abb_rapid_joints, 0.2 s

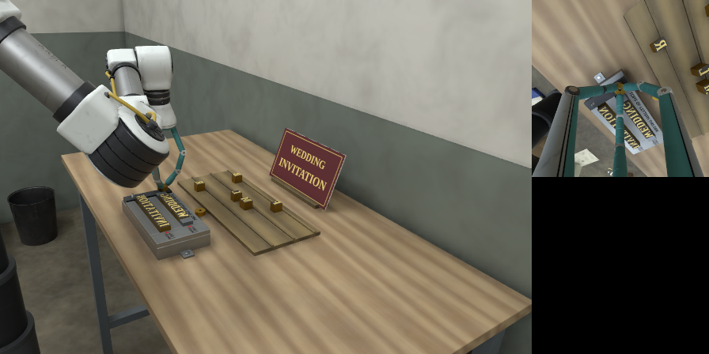R joints 39 26 -69 118 47 -105 142, 418 -24 68, 0 0 -100, 44 -90 0, 13, tips 0 -13 198, 11 6 198, -12 6 198. Torso joints 534. Base. Camera 78 -1002 529, 51 76 -40, 84 -54 3
MoveAbsJ [38.8,26.0,-68.9,118.4,46.7,-104.6,141.5], vmax, fine, tool0;
g_MoveTo 13.0;
Set_thumb [0.0,-12.5,198.2];
Set_index [11.1,5.8,198.4];
Set_middle [-12.2,5.9,198.4];
Set_torso [533.7];
Set_base [0.0,0.0,0.0];

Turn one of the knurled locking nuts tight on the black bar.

MoveAbsJ [32.8,22.9,-63.0,117.2,41.4,-108.4,168.8], vmax, fine, tool0;
g_MoveTo 0.0;
Set_thumb [0.0,-0.1,194.3];
Set_index [-6.5,-3.8,191.0];
Set_middle [7.1,-4.3,191.0];
Set_base [0.0,0.1,0.0];
